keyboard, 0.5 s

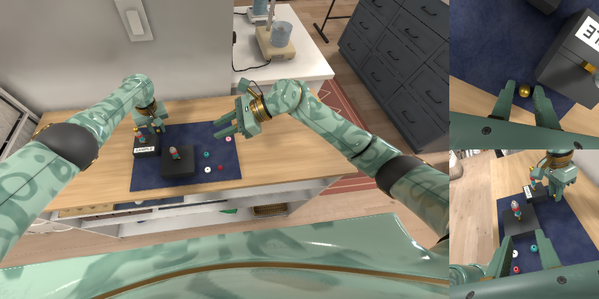R -17 442 336, -82 57 -3, -5 -2 100, 34. L -261 598 449, -1 100 0, -91 -1 -41, 28. Base. Camera 621, 0 86 52, 100 0 0

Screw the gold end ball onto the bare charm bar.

L> f1 x28
